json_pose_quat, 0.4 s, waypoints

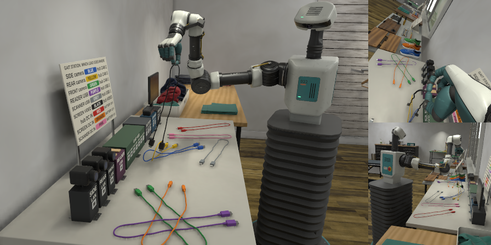R 453 -478 1214, 10 14 -99, 99 -1 10, 0, tips 18 36 107, 22 49 107, 6 45 63, -10 43 56, -22 42 51. Base. Camera 1456 75 1325, -86 -43 -28, -45 89 2
{"arm": {"position": [0.453, -0.478, 1.214], "rotation": [0.012, -0.706, -0.703, -0.085], "gripper": 0.000, "thumb": [0.018, 0.036, 0.107], "index": [0.022, 0.049, 0.107], "middle": [0.006, 0.045, 0.063], "ring": [-0.010, 0.043, 0.056], "little": [-0.022, 0.042, 0.051]}, "base": [0.000, 0.000, 0.000]}

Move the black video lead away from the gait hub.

{"arm": {"position": [0.433, -0.437, 1.216], "rotation": [0.060, -0.677, -0.728, -0.090], "thumb": [0.018, 0.042, 0.103], "index": [0.021, 0.044, 0.103], "ring": [-0.011, 0.043, 0.056], "little": [-0.021, 0.041, 0.051]}}
